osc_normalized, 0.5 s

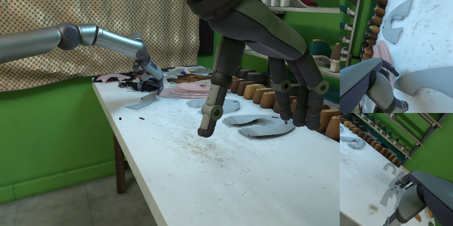R 524 -534 297, 0 0 -100, 100 0 0, 106, tips 16 -12 136, 28 115 137, 6 116 138, -18 116 134. L 722 513 49, -12 50 -86, -96 17 24, 42, tips 17 -7 137, 26 -95 138, 6 -36 99, -11 -30 88. Camera 294 -839 435, 34 88 -33, 93 -36 0

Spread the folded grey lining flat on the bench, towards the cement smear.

[0.000, 0.000, 0.000, 0.000, 0.000, 0.000, -1.00, 0.000, 0.000, 0.000, 0.000, 0.000, 0.000, 0.000, 0.000, 0.000, 0.000, 0.000, 0.000, 0.021, 0.026, -0.118, 0.046, 0.001, -0.028, 0.21, 0.000, 0.000, 0.000, 0.000, 0.000, 0.000, 0.000, 0.000, 0.000, 0.000, 0.000, 0.000]
